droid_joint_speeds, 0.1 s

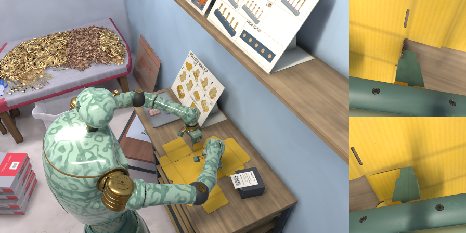R joints 73 19 -80 67 100 -90 73, 561 -92 24, 0 16 -99, 0 99 16, 0. L joints 77 17 -83 68 102 -88 75, 563 69 44, 2 -17 -98, 0 99 -17, 0. Torso joints 307. Base. Camera 21 -848 1346, 30 64 -71, 89 -46 -4

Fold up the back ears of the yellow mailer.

[0.13, -0.13, -0.10, -0.01, 0.02, -0.31, -0.30, 1.00, 0.00, 0.01, 0.00, 0.02, 0.00, 0.00, 0.01, 0.95, 0.001, 0.000, 0.000, 0.00]
